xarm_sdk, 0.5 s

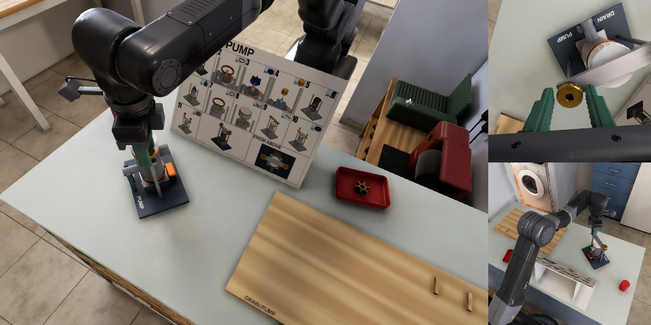R 734 -144 203, 0 0 -100, -84 -55 0, 37. Base. Camera 962 153 646, -55 -22 -80, -48 88 9
arm.set_servo_cartesian([734.1, -144.3, 203.0, -180.0, 0.1, -56.7])
arm.set_gripper_position(289)
base.move(0.0, 0.0, 0.0)

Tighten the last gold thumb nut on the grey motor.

arm.set_servo_cartesian([734.1, -144.2, 203.2, -180.0, 0.2, -19.8])
arm.set_gripper_position(173)
